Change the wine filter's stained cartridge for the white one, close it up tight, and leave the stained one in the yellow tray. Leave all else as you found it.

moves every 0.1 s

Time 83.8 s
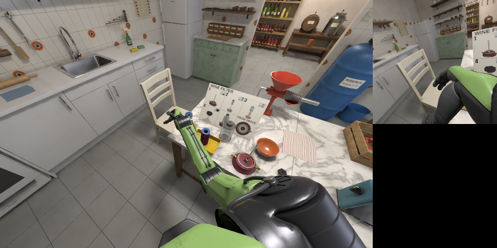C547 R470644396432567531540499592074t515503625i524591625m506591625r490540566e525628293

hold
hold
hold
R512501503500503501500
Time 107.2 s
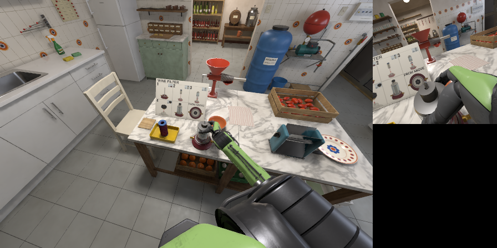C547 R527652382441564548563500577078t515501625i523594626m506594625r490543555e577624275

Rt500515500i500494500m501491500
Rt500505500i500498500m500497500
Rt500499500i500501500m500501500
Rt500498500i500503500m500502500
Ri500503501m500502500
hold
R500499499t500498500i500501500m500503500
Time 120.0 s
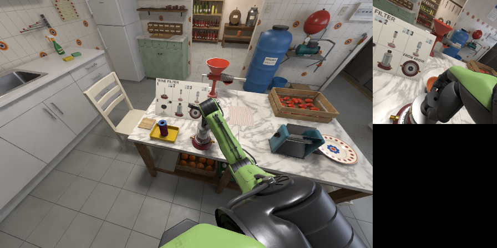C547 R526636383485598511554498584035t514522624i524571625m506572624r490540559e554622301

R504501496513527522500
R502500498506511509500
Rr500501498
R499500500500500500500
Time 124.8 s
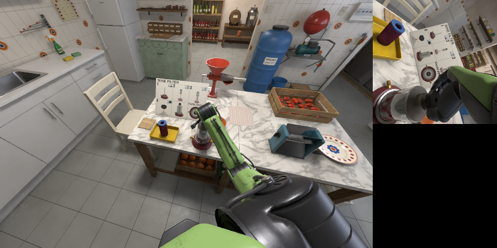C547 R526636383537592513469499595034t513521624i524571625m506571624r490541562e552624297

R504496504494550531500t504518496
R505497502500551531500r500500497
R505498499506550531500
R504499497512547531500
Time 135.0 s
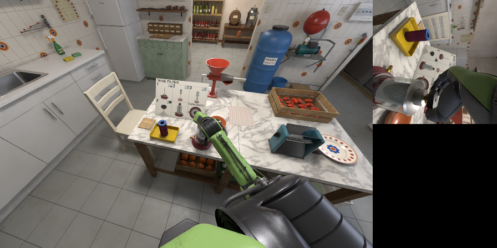C547 R525636383547564561421499562039t515520624i524573626m506573626r490540566e562628284

R499498505482527518500t501515497i499492498m500493497r500500497
R500496506480538526500t502517496i499491498m500492497
R502496506483544530500t503518496i499491498m500492498r500500497
R504497505488548531500r500500497
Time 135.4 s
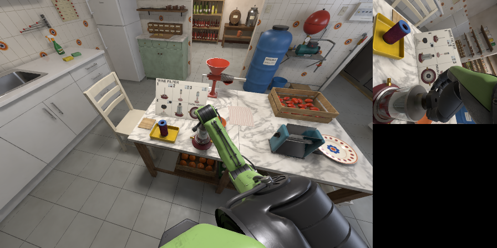C547 R526636383540590519461498592035t514521624i524571625m506571624r490540563e552624297

R504497504493550531500
R505498502500550531500r500500497
R506499500506550531500
R506500497512547531500
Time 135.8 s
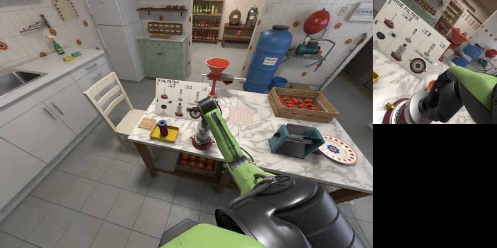C547 R526636383501600501532499595035t514521624i524571625m506571625r490541559e552621302

R506501496517541531500r500501498
R504501496513526521500t504515497i499493499m500493499r500501498
R502500498506511510500t503517496i499492498
R500500500m499492498r500501498
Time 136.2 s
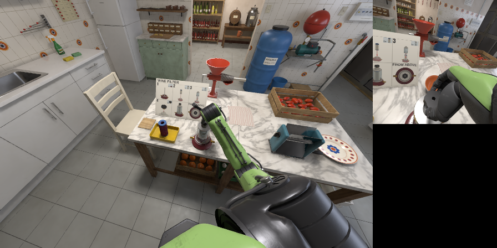C547 R527636383475594523567500574035t516521624i524571625m507571625r490541557e558623296

hold
Rr499501499
hold
Rt501511498i499495499m500496499
R500500500501501501500t500502500i500499500m500499500r501500500
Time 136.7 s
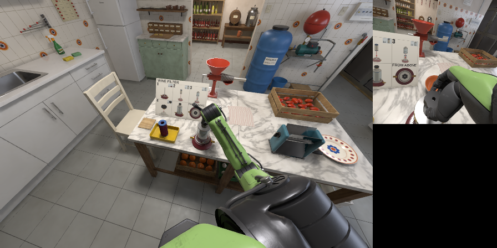C547 R527636383475594523567500574035t515521624i524571625m506571624r489543556e559623296

R499500500498496497500t500499500i500501500m500501500
R497500502489482484500t500498500i500503500m500503500
R495500504483467474500t500497500i500504500m500504500
R494499504485457470500t500497500m500504500
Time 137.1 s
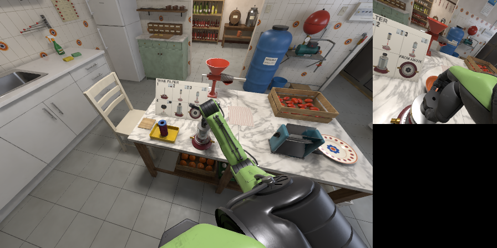C547 R526636383491599506547499588040t516519624i524574625m506574625r490543556e553621301

R494500501491453470500t500498500i500503500r500499502
R495500498497451470500r500499505
R495501496502450470500r499499506
R496502495508451469500m500501501r500499506
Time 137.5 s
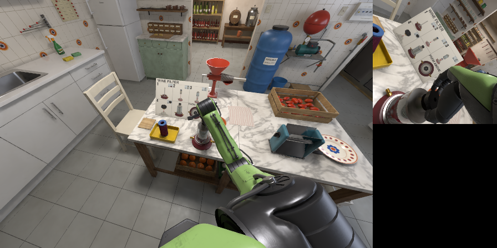C547 R526636383533594508478499597045t516517624i524577625m506576625r490541560e551623300

R497504494515453469500t499506500i499495500m501496501r500499506
R498505493521456470500t499505500
R499504493521464476500t500505500i500495500m500495500
R499502496512481487500t500502500i500499500m500499500
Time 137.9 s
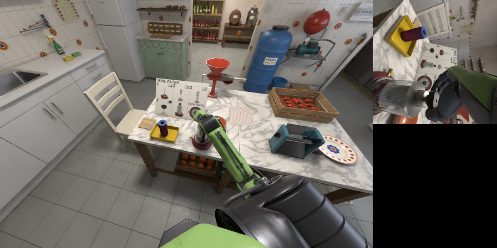C547 R526636383548567557424499565038t515520625i524574626m507573626r490540566e561628285

R500500501499501500500t500508498i500496499m500496498r500500499
R499498504487520513500t500514497i499492498m500493497r500500497
R499497506481533523500t500516496i499490498m500492497
R501496507481542528500t501517496m499492498r500500497
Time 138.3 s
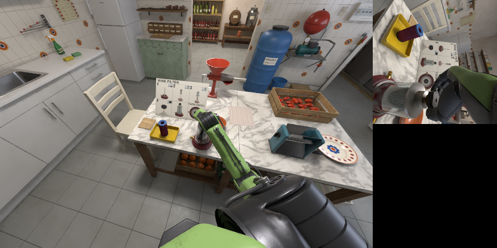C547 R526636383547580537440498580036t514521624i524572625m507572624r490540563e556626292

R503496506485546531500r500500497
R504497505491549531500
R505498503497550531500t503517497m500493499r500500497
R506498501503550531500
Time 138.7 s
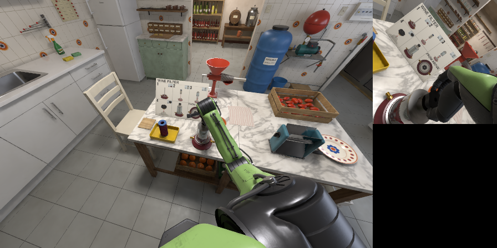C547 R526636383517599500506499600035t514522624i524571625m506572624r490541560e551621302

R506500499508548530500r500501497
R506501497515544531500
R505501496516535527500t502510498i499496499m500496499r500500499
R503501497511519517500t500502500i500499500m500499500r500499501
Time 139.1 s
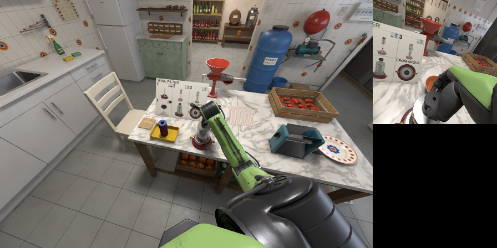C547 R526636383478596519564499577035t515522624i524571625m506572625r490541558e557623297

R500500500501501501500t499499500i500501500m500501500
R497500503490482484500t499498500i500502500m500502500
R495499504484467474500t499497500i500504500m500504500r500500501
R494499503485458470500t499497500i500504500m500504500
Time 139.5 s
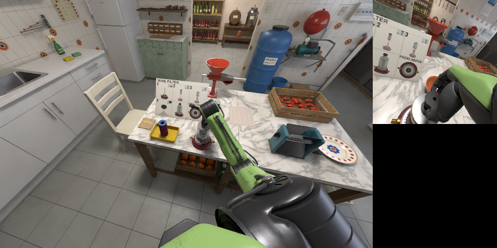C547 R526636383496600504540498592041t514518625i524574625m506575625r490540559e552621302

R495500501490453469500t500497500m500502500
R495500498497451469500m500501500r500500503
R495501496503450470500r500500505
R495502495508452469500t501500500i500501500r500500505
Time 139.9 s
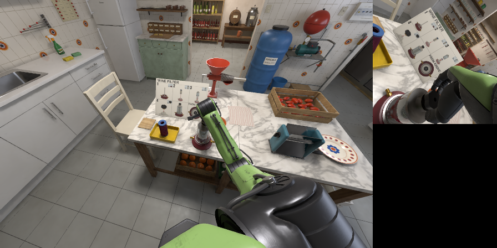C547 R526636383533594509477498597045t514516625i524576625m506577625r490540562e551623300

R497503494514454469500t501507500i499495500m500496501r500500504
R498505493521456470500t501506500
R499505493521464476500t500506500m500496500
R500502496512481487500t500502500i500499500m500499500
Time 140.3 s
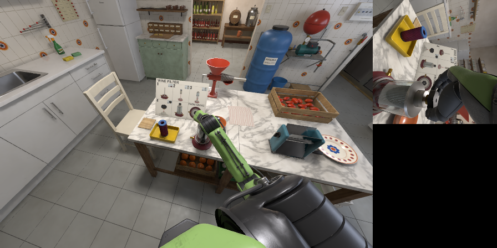C547 R526636382548567557424499565038t515521625i523574626m506574626r490540566e561628285

R500500500499501500500t500508498i500495499m500496498r500500499
R499498504487520513500t500513497i499491498m500492498r500500497
R499497506481533522500t501516496i499489498m500491497
R501496507481542528500r500500497
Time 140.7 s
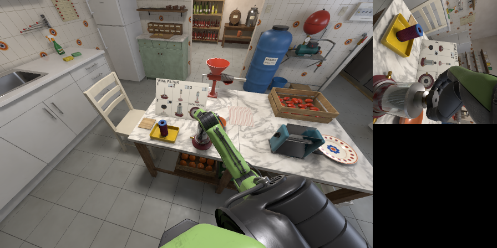C547 R526636383547580537440499580036t514522624i524572625m506572625r490540563e556626292

R503496506485546531500t503518496r500500497
R504496504491549531500
R505497502497550531500t505518496m500494499r500500497
R505498501503550531500
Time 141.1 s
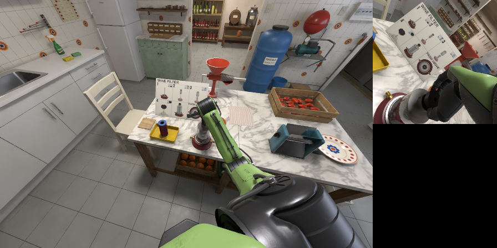C547 R526636383517599500506499600035t513522624i524572625m506571624r490540560e550621302

R505499499509548531500i499491498r500501497
R505500497515544531500
R505500496517535527500
R503500498511519516500t506517496r500501499
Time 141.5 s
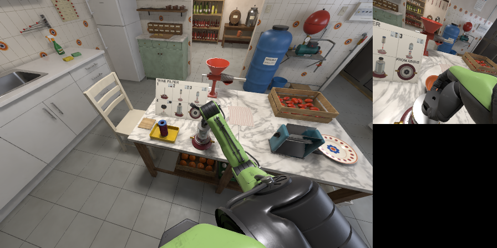C547 R526636383478596519563499577034t514522624i524572625m506571624r490541557e557623297

hold
hold
R499500501501500501500t504515497i499492498m500496499r500501499
R499500501500498499500t501506499i499497499m500498500
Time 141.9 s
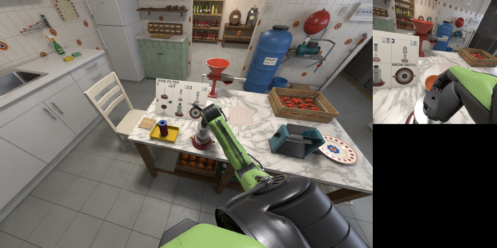C547 R527636383474594524568500574034t515522624i524572625m506571624r490542557e559623296

R497499503492486488500t500499500i500501500m500501500r500499500
R495499505484471476500t500498500i500502500m500502500r500499501
R493499505484459470500t499497500i500503500m500503500
R493500502489453469500t499497500i500504500m500504500
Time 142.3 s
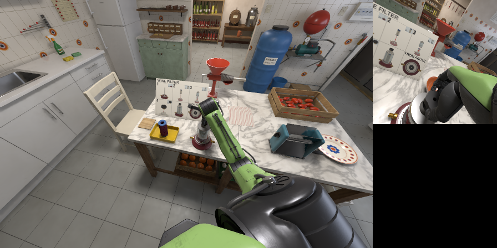C547 R526636383498600502536499593040t515519624i524574625m506573624r490542557e552621302

R495500499495451470500t499497500
R496501497501451470500m500501500
R496502495507451470500t500499500m500501501r500499504
R496504494512453469500t501506500i500496500m500497501r500498509
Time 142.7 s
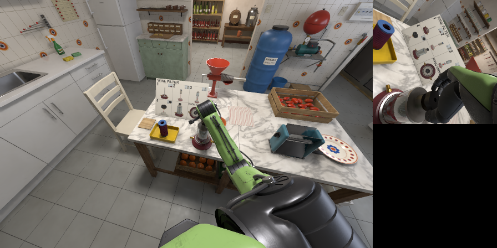C547 R526636383538591516465498594045t514516624i524577625m506576624r490542558e552624298

R498504493519455470500i500495500m500496501
R499504493522460473500i500495500m500495500
R500503495515476484500t499500500i500495500m500496500
R500501499504494496500t500506499i499497500m500497499
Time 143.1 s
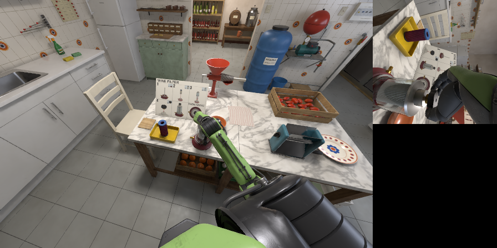C547 R525636383547564560422499562038t515521625i524574626m506573626r490540566e562628284

R499499503490514509500t500512498i499494499m500494498r500500497
R499498505481530520500t501518496i499492498m500492497
R501496506480540527500i499492498r500500497
R502496506483546530500t503519496i499491498m500492498r500500497
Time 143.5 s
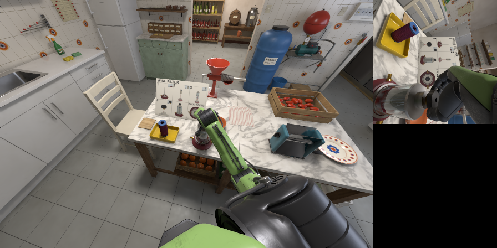C547 R526636383545585529448498586035t513522624i524572625m506571625r490540563e554626294

R503497505489549532500t504518496r500500497
R504497503495550531500
R505498501501550531500r500500497
R505499500507550531500
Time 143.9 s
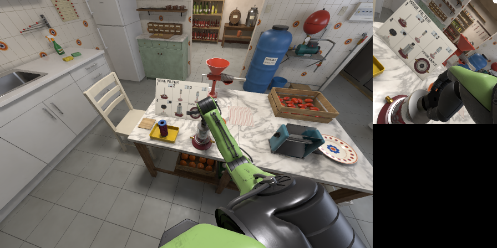C547 R526636383510599499517499598034t513522624i524571625m506571624r490540560e551621302

R505500498514546532500
R505501496517539530500t504514497i499494499m500495499r500501499
R503500497513524520500t502505500i500498500m500498500r500500501
R500500500505508507500t500499500i500501500m500501500
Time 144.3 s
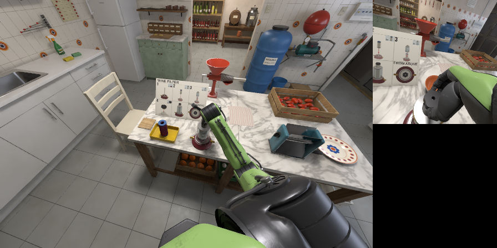C547 R526636383475594522566499575035t513522624i524572626m506571625r490540558e558623296

R497500503493488490500t499498500i500502500m500502500
R495499505484472476500t500497500i500503500m500504500
R494499504484460470500t500496500i500504500m500504500
R494500502489454469500
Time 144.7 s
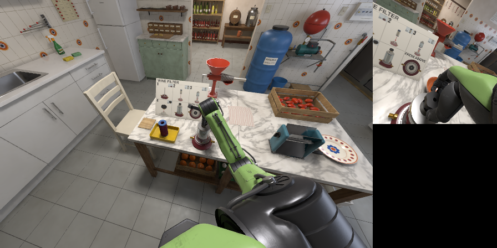C547 R526636383498600502536499593042t513518625i524575626m506575625r490540559e552621302

R495500499495451469500t500497500r500500501
R495500497500451470500t501499500r500500504
R496502495506452469500m500501501r500500505
R496504494512453469500t502506500i500495500m500497501r500500506
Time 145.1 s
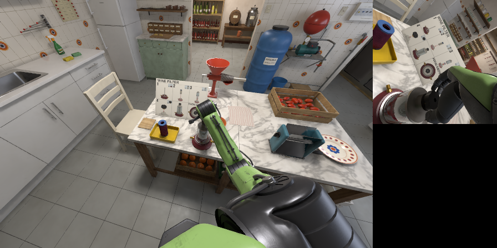C547 R526636383538591515466499594046t513516625i524577626m506576625r490540563e551624298

R498504493519455470500m500496501
R499504492523459473500t501506500i500494500m500495500
R500503494515475484500t500501500i500499500m500499500
R500501499503495496500t500507499i499496499m500497499r500501499
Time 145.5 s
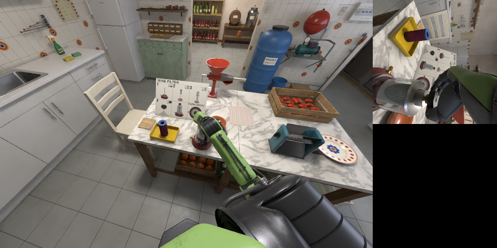C547 R525636383547564561421499562038t515521625i524574626m506574626r490540566e562628284

R499499504490515510500t501513497i499492498m500493497r500500497
R499498506482530520500t501517496i499490498m500491497
R501496507480539527500t502516496r500500497
R502496506483545530500t503518496i499491499r500500497
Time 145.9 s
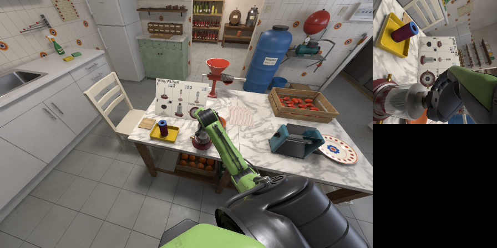C547 R526636383545585529448498586035t514522624i524572625m507571624r490540563e554626294

R504497505489548531500r500500497
R504497503495550531500r500500497
R505498501501551531500t504518496i499492498r500500497
R505499500507550531500
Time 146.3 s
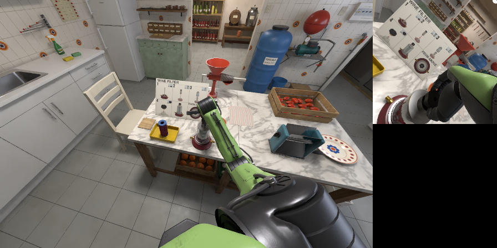C547 R526636383510600499518499598035t513522624i524571626m507571624r490540559e551621302

R505500498514546532500t505518496r500501497
R505500496517539530500
R503500497512524520500
Ri499491498r499501499
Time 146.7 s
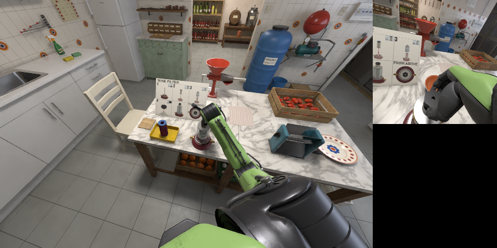C547 R526636383476594522566500575034t514522624i524572626m507571624r490541557e558623297

Rt504516496i499492498m499495499
Rt504518496i499491498m499494500r500502499
Rt503514497i499493498m500496499
R500500501501501501500t501505500i500498500m500498500r501500500
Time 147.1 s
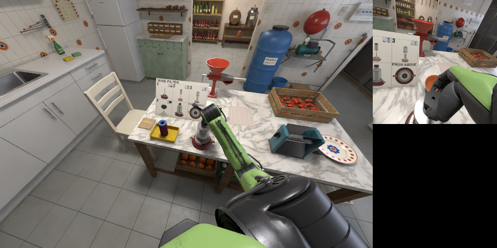C547 R527636383475594523567500574034t514522624i524571626m506571625r490543556e559623296

R499500501500499499500t500499500i500501500m501501500r500499501
R497500503492486488500t500498500i500503500m500502500
R495500505484471476500t500498500i500504500m500504500
R494499505485460470500t500497500i500504500m500504500
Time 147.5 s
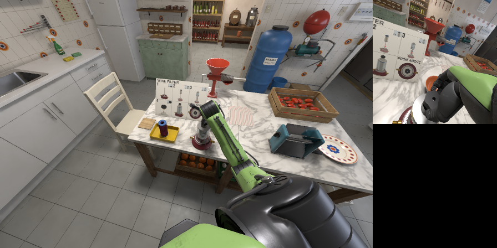C547 R526636384488599509550499586040t514519625i524574626m506573624r490542557e554622300

R494500502489454470500t500497500
R495500498495451469500t500497500i500502500m500501500
R495501496500450470500
R496502495507452470500t500499500m500501500r500499504
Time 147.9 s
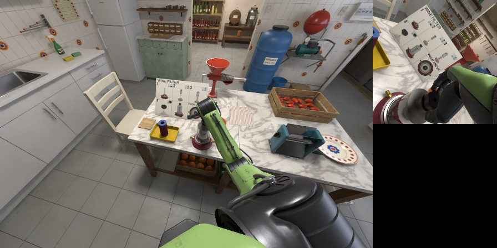C547 R526636383530595506483499598046t514516625i524577626m506576625r490542557e550622301

R496503495512453469500t501506500i499495500m500497501r500498510
R498504493519455469500m500496501
R499505493522460473500t501506500i500494500
R500503494515476484500t500501500i500499500m500499500r500500501
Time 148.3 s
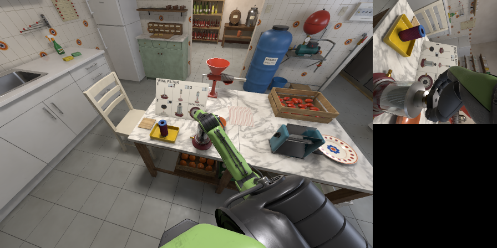C547 R526636383548569554426499567039t515520625i524573626m506573626r490540566e560628286

R500501499504494496500t500507499i500496499m500498499r500500499
R499499503491514510500t501513497i499492498m500494497r500500497
R499497505481530520500t501517496i499490498m500492497r500500497
R500496507480540527500t502516496r500500497
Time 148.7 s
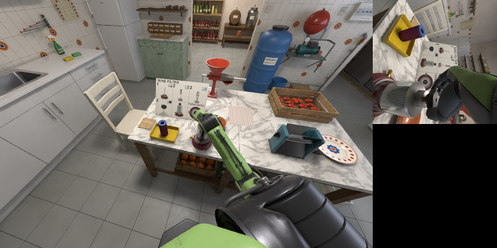C547 R526637383548577542436499577035t514522624i524573625m506572624r490540564e557627290

R501496506483545530500t503517496i499490498m500492499r500500497
R503496505489548531500t504518496m500494499r500500497
R504497503495550531500r500500497
R505498501501551531500i499492498r500501497
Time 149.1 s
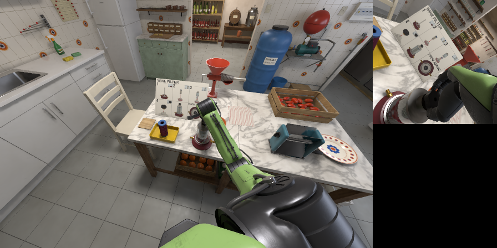C547 R526636383521598501499499600034t513522624i524571625m506571624r490540560e550622302

R505499500507550531500
R505500498514546532500
R505500496517539530500t504514497i499494499m500496499r500500499
R503500497513524521500t502505500i500498500m500498500
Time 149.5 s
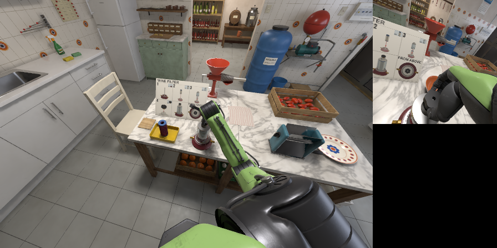C547 R526636383480596517561499580034t513522624i524571625m506571624r490541558e557623298

R500500500505508507500t500499500i500501500m500501500r500500501
R497499503493488489500t500498500i500502500m500502500r500500501
R495499505484471476500t500497500i500503500m500504500
R494499504484460470500t500496500i500504500m500504500
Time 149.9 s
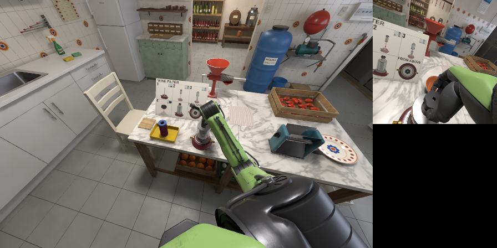C547 R526636383488599509550498586039t513519624i524574626m506573624r490541559e554622300

R494500502489454470500
R496500499495452470500r500500502
R496501497500451470500t501499500r500499504
R496502495507451469500t501500500m500501501r500499505
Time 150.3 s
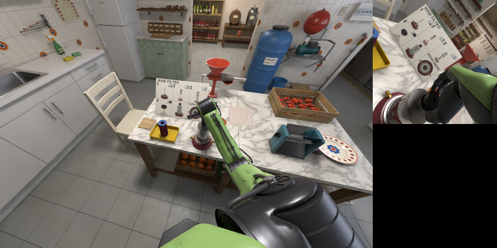C547 R526636383530595506483499599045t513516624i524577626m506576624r490541560e550622301

R496503494512452469500t502506500i500495500m500497501r500500506
R498504493519455470500m500496501r500500504
R499505493522460473500i500495500m500495500
R500503494515476484500t500501500i500499500m500499500
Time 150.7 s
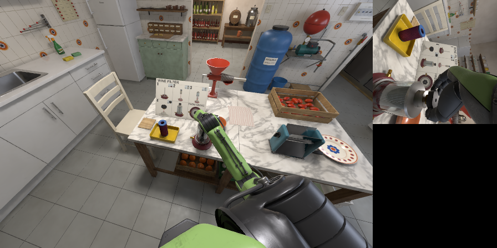C547 R526637383548569554426499567038t515520625i524573626m506573626r490540566e560628286

R500501499504494496500t500506499i499496499m500498499r500500499
R499499503490514510500t501513497i499492498m500494497r500500497
R499497505481530520500t501514497i499491498m500493498
R500496507480540527500t502511498i499493499m500495499r500500497
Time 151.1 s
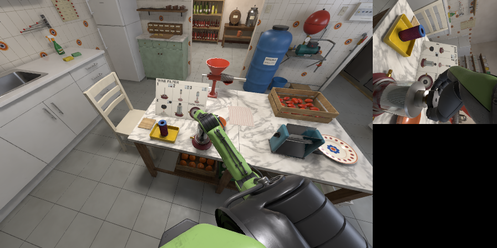C547 R526637383548577542436499577036t514522624i524573625m506572624r490540564e557627290

R502496506483545530500t502513497i499493499m500495499r500500497
R503496505489548531500t503516497i499493499
R504497503495550531500m500495499r500500497
R505498502502551531500t504517496r500501497
